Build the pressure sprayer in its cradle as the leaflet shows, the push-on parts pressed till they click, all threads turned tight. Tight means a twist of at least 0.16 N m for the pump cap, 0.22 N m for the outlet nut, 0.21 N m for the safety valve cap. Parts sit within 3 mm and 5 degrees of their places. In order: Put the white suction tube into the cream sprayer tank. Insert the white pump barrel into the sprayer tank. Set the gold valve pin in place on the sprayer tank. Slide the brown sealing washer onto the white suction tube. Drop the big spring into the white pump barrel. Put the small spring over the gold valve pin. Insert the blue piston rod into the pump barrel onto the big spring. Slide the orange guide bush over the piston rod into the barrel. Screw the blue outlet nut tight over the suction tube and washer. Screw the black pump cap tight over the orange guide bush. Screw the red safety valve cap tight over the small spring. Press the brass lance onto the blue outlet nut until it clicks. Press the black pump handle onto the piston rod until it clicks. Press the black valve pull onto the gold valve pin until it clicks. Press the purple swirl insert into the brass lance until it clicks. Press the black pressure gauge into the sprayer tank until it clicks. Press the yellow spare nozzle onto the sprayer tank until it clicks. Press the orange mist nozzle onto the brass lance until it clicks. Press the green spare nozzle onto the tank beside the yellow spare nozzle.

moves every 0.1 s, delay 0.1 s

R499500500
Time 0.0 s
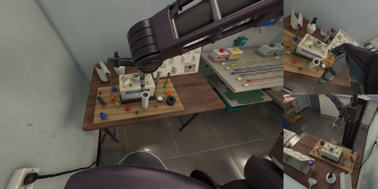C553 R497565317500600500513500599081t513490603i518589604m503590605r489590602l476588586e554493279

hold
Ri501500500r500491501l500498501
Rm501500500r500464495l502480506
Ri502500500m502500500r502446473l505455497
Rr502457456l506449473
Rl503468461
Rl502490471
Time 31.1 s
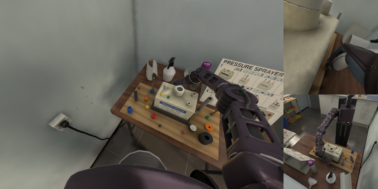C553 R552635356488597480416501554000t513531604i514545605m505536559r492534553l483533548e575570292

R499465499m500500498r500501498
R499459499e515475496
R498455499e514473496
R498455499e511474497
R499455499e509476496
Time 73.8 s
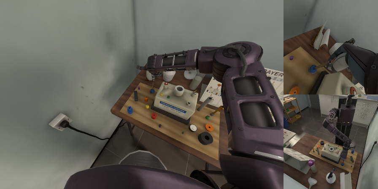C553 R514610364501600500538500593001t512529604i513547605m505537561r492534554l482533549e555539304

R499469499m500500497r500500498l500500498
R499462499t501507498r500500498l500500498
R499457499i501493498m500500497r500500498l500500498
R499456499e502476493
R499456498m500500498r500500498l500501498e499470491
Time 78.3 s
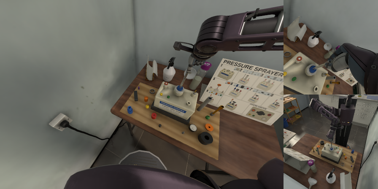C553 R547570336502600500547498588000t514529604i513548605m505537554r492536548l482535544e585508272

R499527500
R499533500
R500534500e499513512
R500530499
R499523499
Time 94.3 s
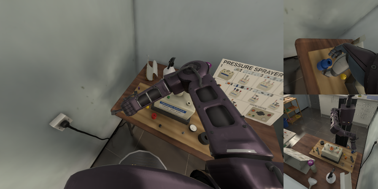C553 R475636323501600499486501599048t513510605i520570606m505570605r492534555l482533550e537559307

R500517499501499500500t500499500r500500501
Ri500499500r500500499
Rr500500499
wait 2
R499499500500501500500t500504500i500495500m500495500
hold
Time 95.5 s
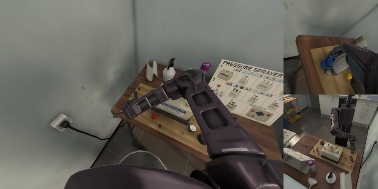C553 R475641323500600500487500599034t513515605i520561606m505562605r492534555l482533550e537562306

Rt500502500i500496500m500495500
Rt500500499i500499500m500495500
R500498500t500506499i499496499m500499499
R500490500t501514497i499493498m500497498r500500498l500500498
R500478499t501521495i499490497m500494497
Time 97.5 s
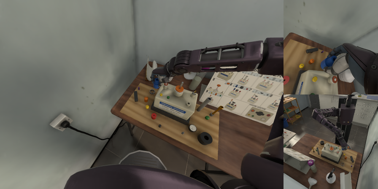C553 R517594341500600499436500577027t513518604i520557606m505557605r492534548l482535543e582526286

R532504513501488500500
R518506506
R506503502501497499500
R499500499500499499500
R498499499
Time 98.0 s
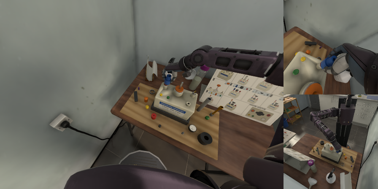C553 R530595347500600500424500565027t513518604i520557606m505557605r492535547l481535543e589535282

hold
hold
R498500499
R496500500499499500500
R496502500
R497504500499500501500
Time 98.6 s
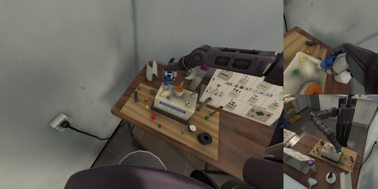C553 R530595347500600499423500564027t513518604i520557606m505557605r492535547l481535543e589535283

R498506499
R499506499500500500500
R499505499
R499505500
R499505499
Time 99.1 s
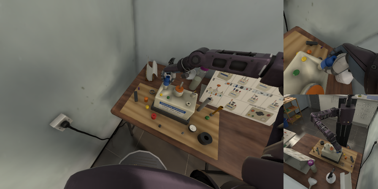C553 R529598347499600499423500564027t513518604i520557606m505557605r492535547l481535543e589537284

R499506499
R499506499
R499506499
R499505499
R499505499e499500501
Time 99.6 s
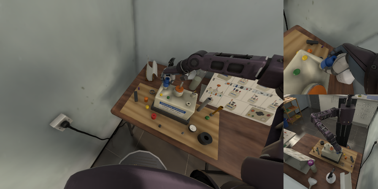C553 R530601347499600499423500564027t513518604i520557606m505557605r492535547l481535543e589538284

R499504500e499500501
R499502500e499500501
hold
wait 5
R499501499
R499501499501504499500
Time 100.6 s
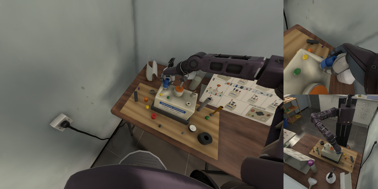C553 R530602347499600499423500564027t513518604i520557605m505557605r492535547l481535543e588538284

R499501500501520498500m500493498r499501499
R499501499501538498500
R499501499500550500500
R499501500500555501500
R500500501501556501500
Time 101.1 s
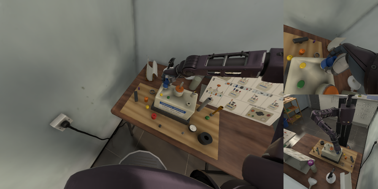C553 R530602347500600499471501596027t512518604i520557605m505558605r491536547l481535542e585531286

R500500500501556500500
R500501500501555499500
R500501500500554499500
R500501500500554499500
R499502499499554500500
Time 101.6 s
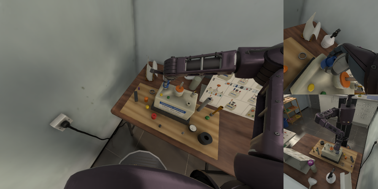C553 R530602347499600500558500582027t512518604i520557605m505558605r491536547l481535542e572533296

R499501499499554499500
R500501499499555499500
R500501498500555499500
R500500498500552500500
R499500499500534500500
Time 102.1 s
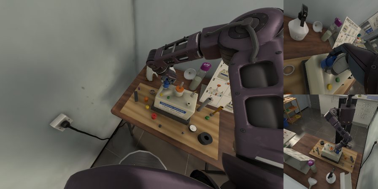C553 R531602347500600500599500515027t512518604i520557605m505558605r491536547l481535542e550523301

R499500499500515500500
hold
hold
R499500499500497500500t502514497i499492498m500494498e497496499
R499500499500495500500t501505499i500497499m500498499
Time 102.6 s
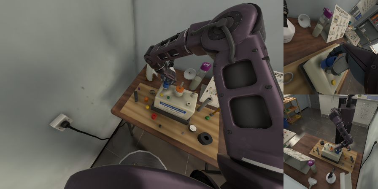C553 R531602347500600500600500493027t512518604i520557605m505558605r491536547l481535542e540522302

R498500498500494500500t500499500i500501500m500501500
R498500498500491500500t499497500i500503500m500503500
R498500499500480500500t499496500i499504500m500504500
R499500499500467500500e517489493
R499499499500456500500t500499500e534493492
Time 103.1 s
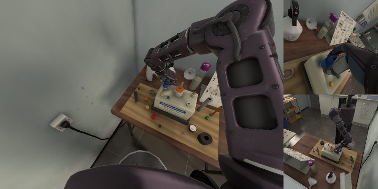C553 R530603347500600500598500521035t512514604i520562605m505562605r491536547l481535542e542518300

R499499498500449500500i500502500m500501500r500500501l500500501e550502491
R499499499500446501500m500501500r500498505l501498504e555505488
R499500499500445501500t500501500r500499504l500499503e560515485
R498500499501445501500r500499506l501499505e566528481
R499499500501445501500e564534478
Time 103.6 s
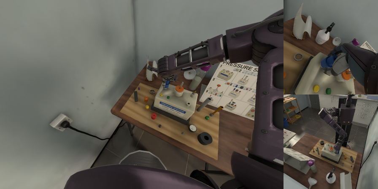C553 R530603346500600499546501589036t512515604i520564605m505564605r491535551l482534546e568523294

R501499500501445500500r500499504l501499503
R501499500501446500500r500500502e541520476
R499500499500449500500r500500501l500500501
R499501499500454500500l500500501
R499500500500458500500
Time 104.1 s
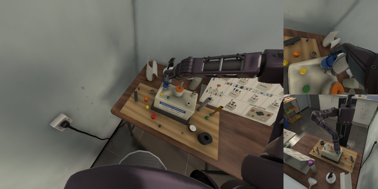C553 R530603346501600499469501595036t512515604i520564605m505564605r491534555l482533550e585531286

R500499501500462500500e508511496
R500498502501464501500e512530497
R500500500501469501500e513540497
R499500498501480501500
R499500498
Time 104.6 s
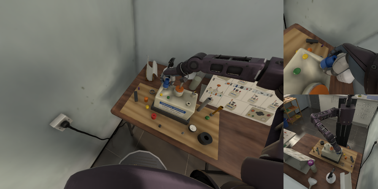C553 R530602347499600500422499562036t512515604i520564605m505564605r491534555l482533550e589539284

hold
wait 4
R499500499
hold
hold
R499499500t500505500i500494500m500495500
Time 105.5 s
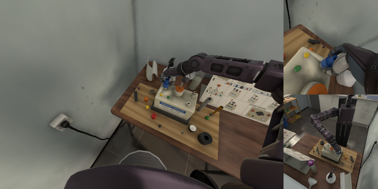C553 R530603346499600500420499560036t512515604i520564605m505564605r491534555l482533550e590542284

R499499500499500499500
R498499500i500494500m500495500
Rt500499500i500498500m501500500
Rt501507499i499496499m500498499l500500499
R499499499500503500500t501515497i499493498m500495498r500500497l501500498
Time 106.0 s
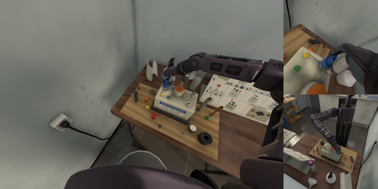C553 R530603347500600499420500560030t512517605i520559606m506560605r491534555l482533550e589541284

R499499499500515499500t502520495i499491497m499492497
R499499499500529499500t502518495l501501498
R498500498500539499500t503518495i499490498m500492498r500500498l501500498e500493499
R498499499500546500500t502516496m500493498r500500498e501508501
R499499500501551500500t503514497i499492499m500494499r500500498l500500498
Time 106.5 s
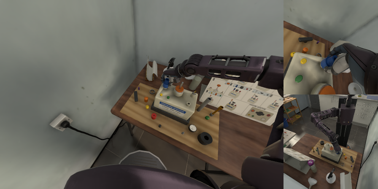C553 R530603346501600498455502589027t511520604i520559605m505559605r491534551l483533547e589539284

R499499500501555500500t504515496i499491498m499492498r500500498l500500498
R499499500501556500500t503518495i498490497r500500498e475496521
R498500500501556500500r500501498l500501498e462480526
R498500500500556499500t503518495r500501498e450464527
R499499499500556499500e440459525
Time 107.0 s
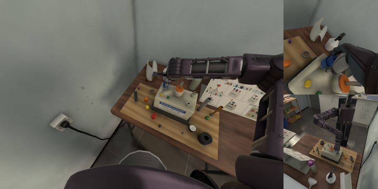C553 R530603347500600499534501594027t512519604i520559605m505558605r492534549l482534544e580538291

R499500499500556499500r500501499l500501499e435462520
R500499499500556499500e435471516
R500499500500556499500e437481512
R499499500500557499500t503517496i499490498r500501499e443493510
R499499499500550499500t502513497i500492498m501495498e450498507
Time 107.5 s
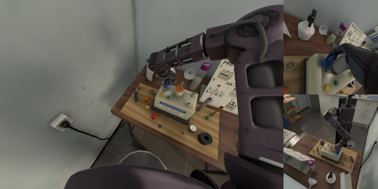C553 R531603347501600500598499521027t512519604i520559605m505558605r492536547l482535543e547522301

R498499499500531500500t503515496m501494498
Rt503516496i499491498
Rt503513497i498492498m500494498
R499499499500500500500m499494498
hold
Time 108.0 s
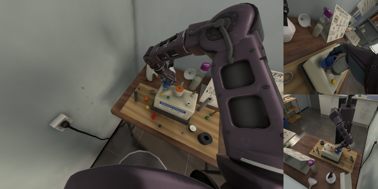C553 R530603347500600499600500494027t513519604i520559605m506559605r492536547l482535543e539522302

Rt502512498i499493499m500495499
R499499499500498500500t501505499i500497499m500498499e497497499
R499499499500496500500t500499500i500501500m501500500
R499499499500494500500t500497500i500502500m500503500
R499498499501493500500t500496500i500503500m500504500
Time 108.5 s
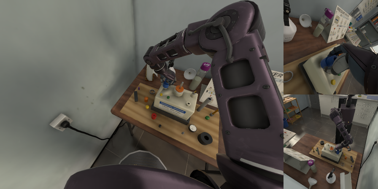C553 R530603347500600499600500498031t513517604i520561606m506560605r492536547l482535543e539521302

R499498500501484500500m500503500
R500499499500471500500
R500500499500458500500i500501500r500499504l500500502e532493493
R500500498500450501500r500499503l500499503e549501492
R500499499500447501500r500498505l501498505e554504489
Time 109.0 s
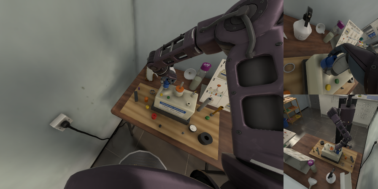C553 R531603347501600500592500539036t513515604i520563605m506563605r492535549l482535544e545518300

R499499499500446501500r500500503l500499503e557510486
R498499499501445500500t500501500r500501503l500500503e563523483
R498500500501445500500r500500502l500500501e567534479
R500500500501445500500l500500501e557531476
R501500500500446500500l500500501e546523475
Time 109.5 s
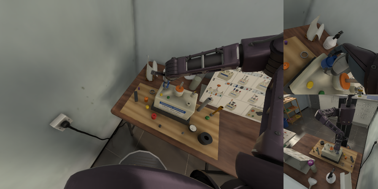C553 R530603347500600500516500599036t513515604i520563605m506563605r492535554l482533548e577528291

R500499499500449500500r500500501
R499499500500453501500r500500501
R499500500500457501500r500499501l501500501
R500499501500461500500e506505496
R500499501501463500500e511525497
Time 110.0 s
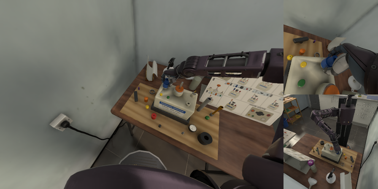C553 R530603347500600499443501582036t513515604i520563605m506563605r492534555l482533550e586531285

R499500500501466500500e513541498
R499500499501476501500
hold
hold
hold
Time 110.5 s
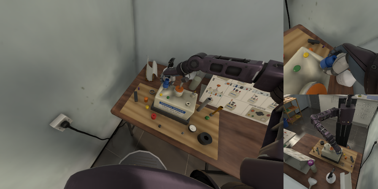C553 R530603347499600500420499560036t513515604i520563605m506563605r492534555l482533550e589542284

hold
Rt500505500i500495500m500495500
R499500499
R499500498500500499500t500505500i500494500m500495500
Rt500499500m500499500
R499500499499500499500t500507499i499496499m500497499
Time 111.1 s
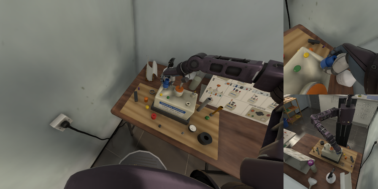C553 R530603347500600500420500560030t513517605i520560606m506560606r492534555l482533550e589542284

R499500499499502499500t501514497i499493498m499493498r500500498l500500498
R499500499500515499500t502520495i499491498m499491497
R499500499500528500500t502518495i499491498r500500497
R499500498500538500500t502519495i499490498m500490497l500500498e500491498
R499500499500545500500r500500498e499508502
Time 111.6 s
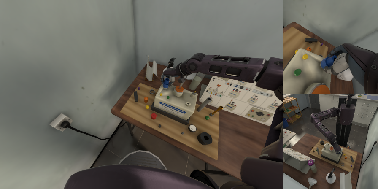C553 R530603347501600499436501577027t512519604i520559605m505559605r492534553l482533548e589537284

R500500500501551500500r500500498l501500498
R500500500501555500500
R499500500501556500500t503518495r500500498l500500498e476497521
R498500499500555500500e463482526
R498500499500555499500e452467527
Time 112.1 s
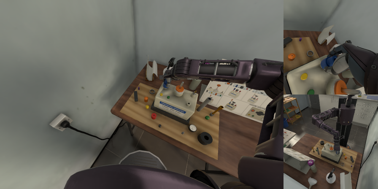C553 R530603347500600500515500599027t512519604i521558606m505559605r492533550l482533545e581538291

R498500499500555499500t504518495r500501498l500501498e440461526
R498500499500556499500e433461522
R499500499500556499500e435470516
R499500499500556500500e436481513
R499500499500557500500r499501499l500501500e443492510
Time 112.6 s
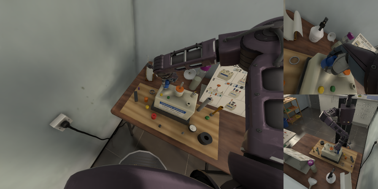C553 R531603347501600500587499549027t513519604i521558606m505559605r492534548l482534543e552522300

R498500499500551500500e450498507
R498500499500533500500
hold
hold
Rt502512498i498493498m500493498r500501500
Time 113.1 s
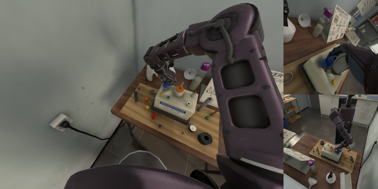C553 R530603347501600500600499493027t513519604i521558606m505559605r491535547l482535543e539522302

R499500499500497500500t501506499i499497499m500497499
R498500499500495500500t499500500i501500500m500501500r500499500e498495498
R498499498501494500500t500498500i501502500m500502500r500499500
R499499498501491500500t500496500i500504500m500504500
R499500499500480500500
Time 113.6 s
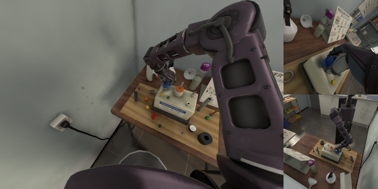C553 R530603347500600500600500500031t513517605i521561606m505561606r491535547l482535543e539520302

R500500499500467500500t500498500e519490494
R500499499500455500500i500502500r500500502l500499501e537494492
R500499499500449501500r500499505l501498503e552502491
R499499499500446501500i499500500r500499504l501497504e554505488
R499500499500445500500l500499504e559514485
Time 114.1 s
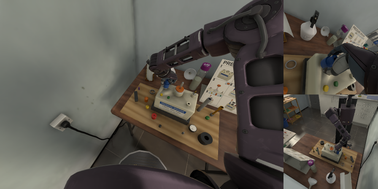C553 R530603347500600500580500559037t513515605i521564606m505564606r492534550l482534545e557519298

R498499499501445500500r500500502l500500503e565527481
R500499500501446500500l500500502e564534478
R501499500501446500500r500500502e556532475
R500500500500446500500r500500502l500500501
R499500499500450500500
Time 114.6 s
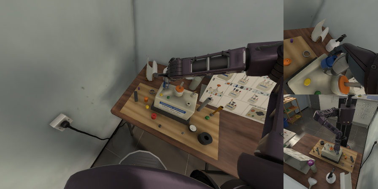C553 R530603346501600500502500600037t513515605i520563606m505564606r492534554l482533549e582531288

R499500499500455500500r500500502
R499500500500459501500r500500501
R500499501500463500500e507508496
R500499501501465500500e512526496
R500500500500468500500e513538497
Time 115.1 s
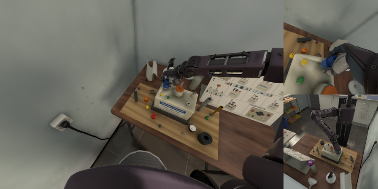C553 R530603347500600500437500577037t513515605i520563606m505564606r492534555l482533550e588534284

R500500499500478500500
R499499499500490500500
R498499499
hold
hold
